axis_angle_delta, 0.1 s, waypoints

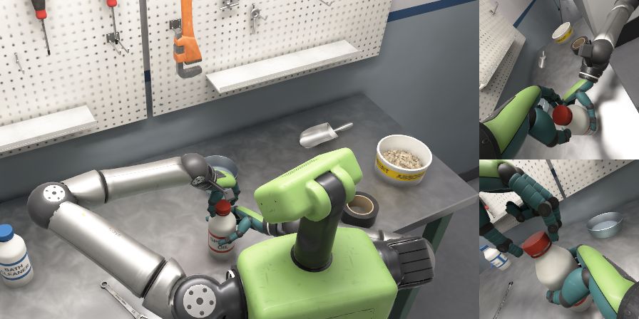R 428 82 990, -11 90 -42, 99 12 0, 68, tips 15 11 124, 21 99 126, 4 88 126, -13 90 122, -27 90 108. L 431 73 1089, 1 3 -100, -55 84 2, 52, tips 15 -14 124, 23 -80 125, 6 -81 125, -10 -40 66, -22 -39 59. Camera -570 366 2199, 70 -23 -67, -27 -96 5

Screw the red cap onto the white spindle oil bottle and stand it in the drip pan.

right position: 0.0 0.0 0.0; rotation: -0.96 0.17 0.21 0.3; gripper: 5.2; thumb: 0.2 4.2 -1.1; index: 0.0 -1.3 0.3; middle: 0.0 -1.7 -0.3; ring: 0.0 -0.6 0.0; little: 0.0 0.0 0.0
left position: 0.0 0.0 0.0; rotation: -0.01 -0.02 1.00 28.9; gripper: 5.2; thumb: 0.0 0.0 0.0; index: 0.0 0.0 0.0; middle: 0.0 0.0 0.0; ring: 0.0 -0.1 0.0; little: 0.1 0.0 -0.1
